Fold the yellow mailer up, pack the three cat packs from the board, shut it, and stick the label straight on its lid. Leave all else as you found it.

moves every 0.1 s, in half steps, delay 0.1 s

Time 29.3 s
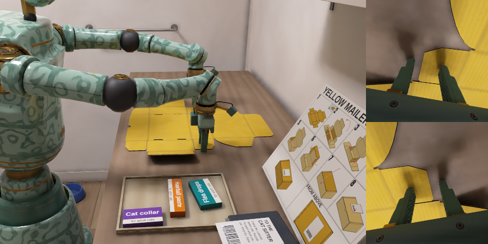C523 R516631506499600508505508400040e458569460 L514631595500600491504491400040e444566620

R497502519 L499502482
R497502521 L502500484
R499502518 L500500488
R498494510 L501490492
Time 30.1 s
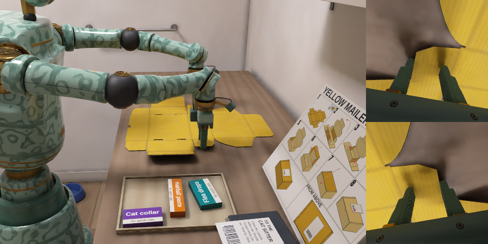C523 R516628509500600507504507400042e458568463 L514628592500600492505492400042e445564618

R497468519506500501500 L499468480
R499484506514500502500 L499484492486500500500
R500502488524500500500 L500502512476500500500
R501514478528500500500 L498516525471500498500
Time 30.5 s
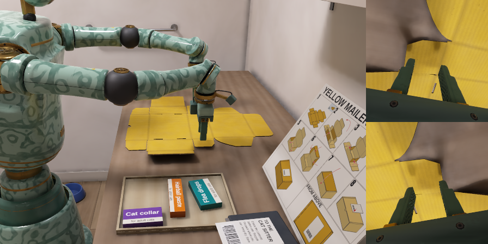C523 R516623511499599514504514401040e458566462 L514623590500599486505486401040e445561618

R498522476527500502500 L497522523473500498500
R498524488522500501500 L498524512479500497500
R500524500516500500500 L498524500484500498500
R498514502508500501500 L498514498
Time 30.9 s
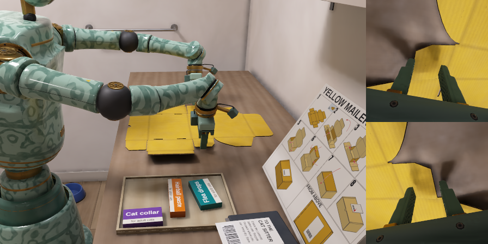C523 R516628508499595532504532405040e456572452 L514628593502595468504468405040e442567625

hold
hold
R500502498482500499500 L498502514516500502500
R501504494465500499500 L498506525533500503500
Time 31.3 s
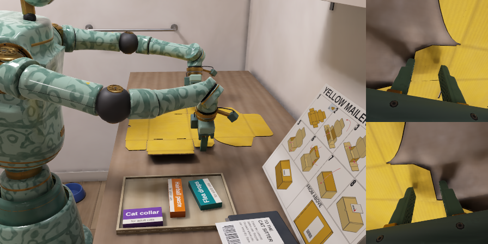C523 R516630508498595532504532405040e455574452 L514629594502595468504468405040e442569625

R501508496465500497500 L498510516535500501500
R500512502471500498500 L500512500528500500500
R498510510484500498500 L498508488518500501500
R497506519 L500502484
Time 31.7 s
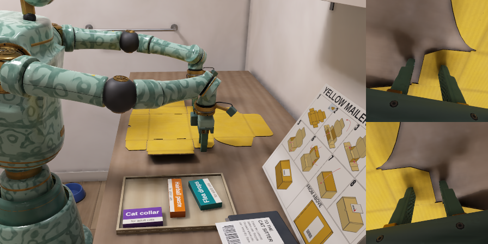C523 R517631507499600509504509400041e458570461 L514632596501600490504490401040e444566621

R497504523 L502500484
R497502521 L502500488
R498496514 L499492492
R499486508 L499484494
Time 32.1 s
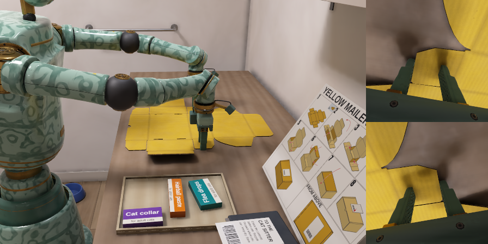C523 R516632510500600507504507400041e458570464 L514632593500600492505492400041e445566618

R498474510e504482501 L499474492
R496468511 L499470490
R496470515 L500470486
R498472516 L500470484
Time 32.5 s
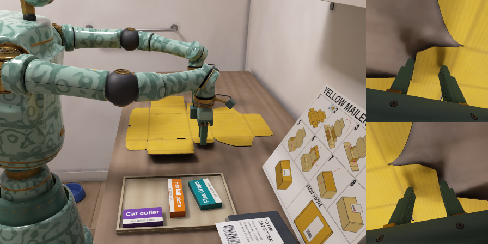C523 R516626511500600507504507400041e459567464 L514627593500600493505493400041e445564619

R499472518 L499472482e502480498
R496476517504498501500 L500480484496500499500e502484500
R498494502514498502500 L500494498486500498500
R500512486525500502500 L498512514476502500500
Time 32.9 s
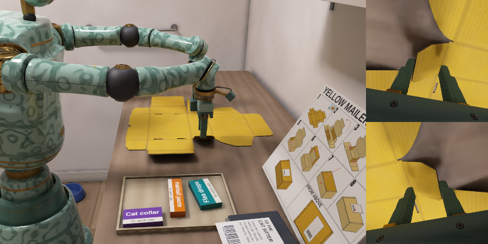C523 R516621513499600509505509401041e459564465 L514622590501600491505491401041e445560618

R500524476529500502500 L498524525472500500500
R500526474528500500500 L498526527473500498500
R498526486522500501500 L496526515477500497500
R498522498516502502500 L498524502484500498500
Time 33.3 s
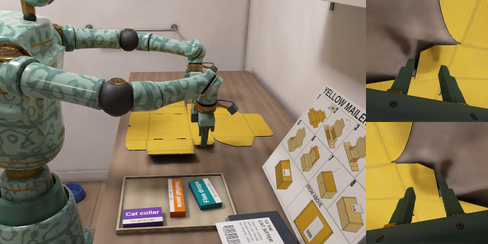C523 R517627508499596529505529404040e457570455 L514627595501596471504471404040e442566624

R498514502 L500514498
R498504500502500500500
L498498498
hold
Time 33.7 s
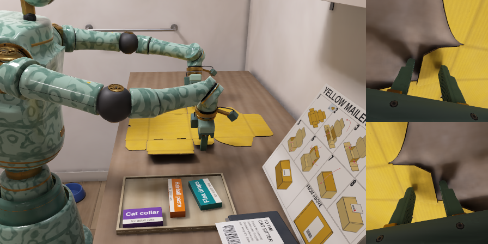C523 R516629509498594534504534406040e455573453 L514629595502594466504466406040e442569625

L500500498
R499496508 L499496490
R499492518 L499492482
R497478521 L501478482
R497464521 L501462480
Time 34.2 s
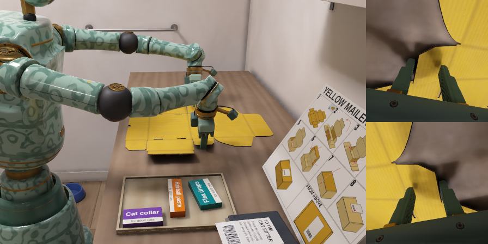C523 R516629511498594534504534406041e456573454 L514629593502594466504466406041e442568625

R498456529 L500454472
R497456535 L499456466498500500500
R496460543 L502462457
R496466551 L503466449
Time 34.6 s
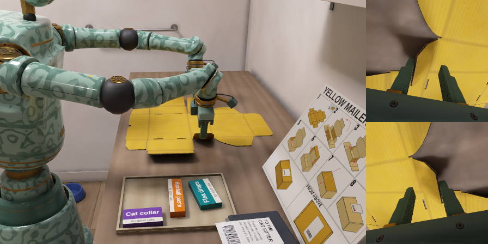C523 R516620516498594533504533406041e457569457 L514620587501594466504466406041e443564624

R496478555504500501500 L502476443496500499500
R496488555508500501500 L502488445492500499500
R496500555512500500500 L502502445488500500500e507502479
R496510553514500500500 L502510447486500500500
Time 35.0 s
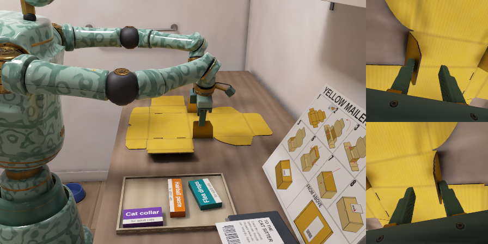C523 R515615528498593536504536407040e459567465 L515615576502593463504463407041e445562619

R497520547516500500500 L501520453486500498500
R496528541518500499500 L500526460484500498500
R496528539516500500500 L500526460484500498500
R497526537514500500500 L500526462486500498500
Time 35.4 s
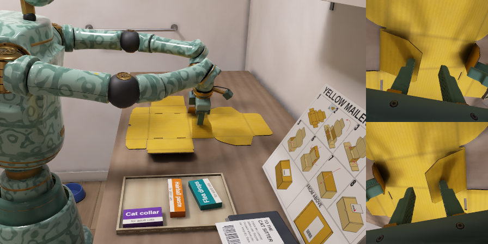C523 R515619539498588547504547412040e458571470 L515619565502588453504453412041e446566615

R498524527508500501500 L500526476492500499500
R498524512 L500524488
R499516504 L499516494
R498504498 L498504500
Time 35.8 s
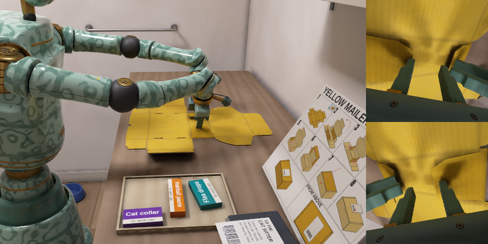C523 R515625544497585552504552415040e457576474 L515625559502585447504447415040e446571612

R500488486492500499500e505480491 L498488514508500501500
R502470469480500499500 L498472531520500501500
R501456455471500498500 L497458545529500502500
R500456445465500499500 L494456552533500501500
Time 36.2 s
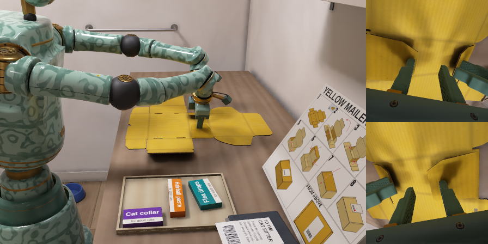C523 R515623541498589546504546411040e458572473 L515623563502589454504454411040e446568613

R503470437464500499500 L495470563537500503500
R498486432465500497503 L490484568535500503503
R465498444471500498500 L459498549527500502500e485470547
R428506464480500499500 L423508528520500501500
